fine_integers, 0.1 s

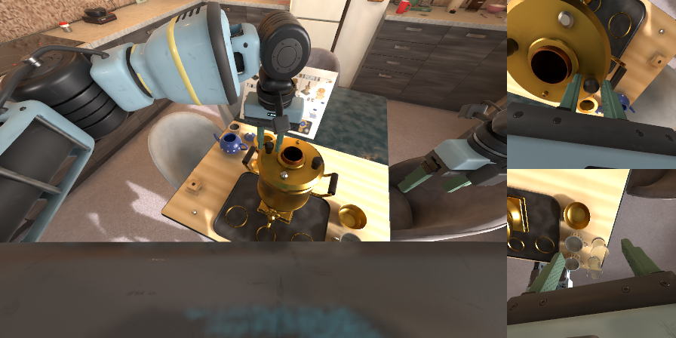R 331 -383 1053, 0 -1 -100, 0 -100 1, 88. L 438 -40 1071, 1 1 -100, 20 98 1, 31. Base. Head 0 54. Camera 146 0 1376, 58 0 -81, 0 -100 0
33093,-38319,105275,31363,-30,-19,8798,43792,-3961,107074,3213,31189,113,3076,0,0,0,-12,9501

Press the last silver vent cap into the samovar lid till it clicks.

33074,-38329,105293,31363,-31,-22,8798,43708,-3477,110137,1680,31302,105,3076,-15,1,-1,-11,9499
